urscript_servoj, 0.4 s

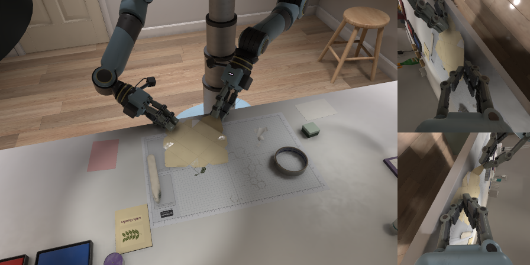R joints 41 -15 25 55 -75 -19, 498 123 14, -14 88 -45, -6 44 89, 0. L joints -20 0 119 7 -51 80, 412 219 30, 72 -10 -69, -68 10 -73, 0. Torso joints 449. Camera 918 511 580, -56 -39 -73, -54 84 -4
servoj([0.7210, -0.2549, 0.4403, 0.9584, -1.3021, -0.3377]) # right
rq_move(255) # right
servoj([-0.3457, -0.0019, 2.0690, 0.1238, -0.8838, 1.3906]) # left
rq_move(255) # left
set_torso([0.449])

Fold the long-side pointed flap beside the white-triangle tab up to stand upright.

servoj([0.7106, -0.2551, 0.4595, 0.9780, -1.3163, -0.3369]) # right
servoj([-0.3471, -0.0111, 2.0717, 0.1204, -0.8857, 1.3837]) # left
